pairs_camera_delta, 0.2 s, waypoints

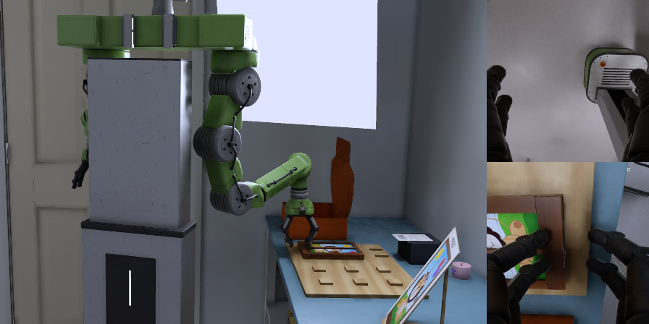R 187 265 1725, 2 99 15, -100 2 -4, 42, tips 18 -29 146, 18 29 147, -18 29 146, -18 -29 147. L -545 88 1896, -3 99 14, 97 6 -23, 126, tips 18 74 147, 18 -74 147, -18 -74 147, -18 74 147. Base. Camera 560, 3 -99 -14

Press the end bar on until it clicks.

R: position x=-7 y=+1 z=-5 rotation rx=-0.4 ry=-0.5 rz=+2.5 grip=-1 thumb thumb_x=+0 thumb_y=+0 thumb_z=+0 index index_x=+0 index_y=-1 index_z=+0 middle middle_x=+0 middle_y=-1 middle_z=+0 ring ring_x=+0 ring_y=+1 ring_z=+0 | L: position x=+0 y=+0 z=+0 rotation rx=+0.1 ry=+0.0 rz=+0.0 | base forward=+0 left=+0 turn_left=+0.0
